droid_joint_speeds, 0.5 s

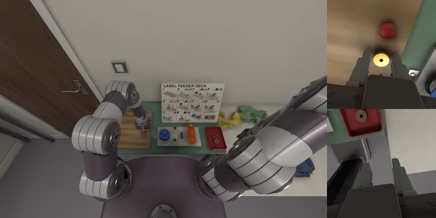R joints 53 6 30 122 0 21 -54, 225 -405 1044, 1 0 -100, 1 -100 0, 39. L joints -10 33 50 86 1 11 9, 391 131 877, 0 0 -100, 0 -100 0, 40. Torso joints 820. Base. Head 0 55. Camera 14 -2 1685, 57 0 -82, 0 -100 0

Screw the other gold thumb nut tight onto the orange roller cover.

[0.00, 0.00, 0.00, 0.00, 0.00, 0.00, 0.00, 0.59, 0.00, 0.01, 0.01, 0.00, -0.02, -0.03, 0.02, 1.00, 0.000, 0.000, 0.000, 0.000, 0.00, 0.00]
